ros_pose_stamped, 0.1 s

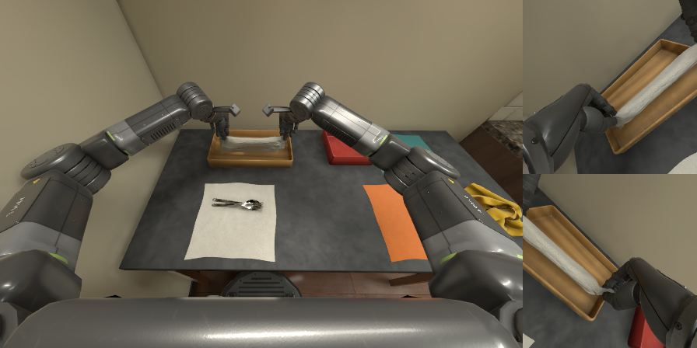R 593 -87 145, -2 0 -100, 99 17 -2, 0, tips 15 37 124, 22 50 126, 4 50 125, -13 47 122, -27 49 109. L 594 142 145, -2 0 -100, -98 18 2, 0, tips 14 -38 125, 22 -51 126, 4 -51 126, -13 -47 122, -28 -49 109. Base. Head 0 53. Camera 70 1 593, 60 0 -80, 0 -100 0
right_pose: {position: {x: 0.5931, y: -0.0874, z: 0.1452}, orientation: {x: -0.644, y: -0.765, z: 0.008, w: 0.009}}
right_gripper: {position: 0.0000}
right_thumb: {thumb_x: 0.0145, thumb_y: 0.0366, thumb_z: 0.1244}
right_index: {index_x: 0.0222, index_y: 0.0502, index_z: 0.1257}
right_middle: {middle_x: 0.0038, middle_y: 0.0505, middle_z: 0.1249}
right_ring: {ring_x: -0.0126, ring_y: 0.0474, ring_z: 0.1218}
right_little: {little_x: -0.0273, little_y: 0.0486, little_z: 0.1087}
left_pose: {position: {x: 0.5942, y: 0.1424, z: 0.1449}, orientation: {x: 0.641, y: -0.767, z: -0.007, w: 0.008}}
left_gripper: {position: 0.0000}
left_thumb: {thumb_x: 0.0142, thumb_y: -0.0383, thumb_z: 0.1253}
left_index: {index_x: 0.0217, index_y: -0.0510, index_z: 0.1259}
left_middle: {middle_x: 0.0035, middle_y: -0.0513, middle_z: 0.1259}
left_ring: {ring_x: -0.0128, ring_y: -0.0474, ring_z: 0.1220}
left_little: {little_x: -0.0278, little_y: -0.0491, little_z: 0.1094}
base: {forward: 0.0000, left: 0.0000, turn_left: 0.000}
head: {pan: 0.000, tilt: 0.918}

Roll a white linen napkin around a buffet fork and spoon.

right_pose: {position: {x: 0.6086, y: -0.0764, z: 0.1350}, orientation: {x: -0.644, y: -0.765, z: -0.006, w: -0.008}}
right_thumb: {thumb_x: 0.0197, thumb_y: 0.0724, thumb_z: 0.1060}
right_index: {index_x: 0.0186, index_y: 0.0303, index_z: 0.1160}
right_middle: {middle_x: 0.0050, middle_y: 0.0422, middle_z: 0.1203}
right_ring: {ring_x: -0.0126, ring_y: 0.0476, ring_z: 0.1218}
right_little: {little_x: -0.0271, little_y: 0.0485, little_z: 0.1087}
left_pose: {position: {x: 0.6098, y: 0.1543, z: 0.1352}, orientation: {x: 0.641, y: -0.767, z: 0.006, w: -0.008}}
left_thumb: {thumb_x: 0.0203, thumb_y: -0.0772, thumb_z: 0.1056}
left_index: {index_x: 0.0185, index_y: -0.0290, index_z: 0.1156}
left_middle: {middle_x: 0.0047, middle_y: -0.0409, middle_z: 0.1205}
left_ring: {ring_x: -0.0128, ring_y: -0.0478, ring_z: 0.1220}
left_little: {little_x: -0.0277, little_y: -0.0491, little_z: 0.1094}
base: {forward: -0.0002, left: -0.0001, turn_left: 0.000}
